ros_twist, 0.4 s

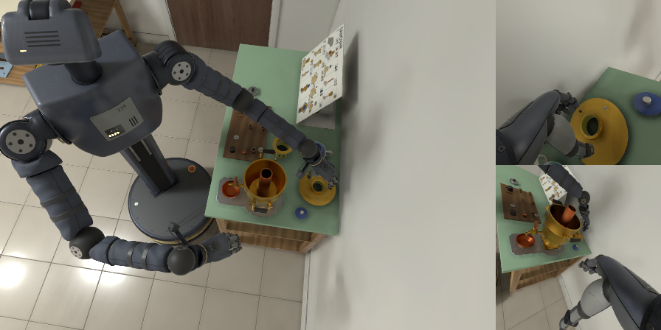R 546 41 266, 0 0 -100, 8 100 0, 96, tips 15 -12 123, 21 106 124, 4 106 125, -13 107 122, -28 104 102. L 541 548 85, -1 0 -100, -89 -46 1, 76, tips 15 -1 124, 21 -92 125, 4 -92 125, -12 -93 122, -27 -93 108. Base. Camera 726 12 1313, -32 25 -92, 59 81 1

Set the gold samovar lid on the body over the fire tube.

right_twist: {linear: {x: 0.000, y: 0.000, z: 0.000}, angular: {x: 0.00, y: 0.00, z: 0.00}}
right_gripper: {position: 0.096}
right_thumb: {thumb_x: 0.000, thumb_y: 0.000, thumb_z: 0.000}
right_index: {index_x: 0.000, index_y: 0.000, index_z: 0.000}
right_middle: {middle_x: 0.000, middle_y: 0.000, middle_z: 0.000}
right_ring: {ring_x: 0.000, ring_y: 0.000, ring_z: 0.000}
right_little: {little_x: 0.000, little_y: 0.000, little_z: 0.000}
left_twist: {linear: {x: 0.006, y: 0.008, z: -0.043}, angular: {x: -0.02, y: -0.01, z: 0.04}}
left_gripper: {position: 0.076}
left_thumb: {thumb_x: 0.000, thumb_y: 0.000, thumb_z: 0.000}
left_index: {index_x: 0.000, index_y: 0.000, index_z: 0.000}
left_middle: {middle_x: 0.000, middle_y: 0.000, middle_z: 0.000}
left_ring: {ring_x: 0.000, ring_y: 0.000, ring_z: 0.000}
left_little: {little_x: 0.000, little_y: 0.000, little_z: 0.000}
cmd_vel: {linear: {x: 0.000, y: 0.000}, angular: {z: 0.000}}
